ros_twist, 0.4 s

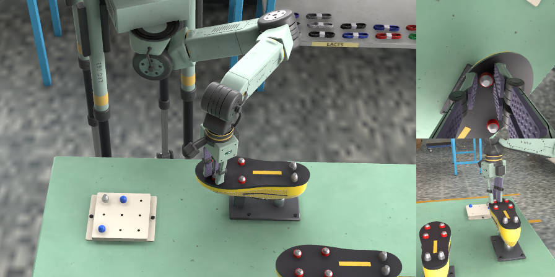R 655 19 157, 0 0 -100, -98 -18 0, 21. Base. Camera 1589 -390 1460, -61 25 -76, 34 94 4

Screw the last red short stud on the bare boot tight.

twist: {linear: {x: 0.000, y: 0.000, z: 0.000}, angular: {x: 0.00, y: 0.00, z: 2.05}}
gripper: {position: 0.021}
cmd_vel: {linear: {x: 0.000, y: 0.000}, angular: {z: 0.000}}
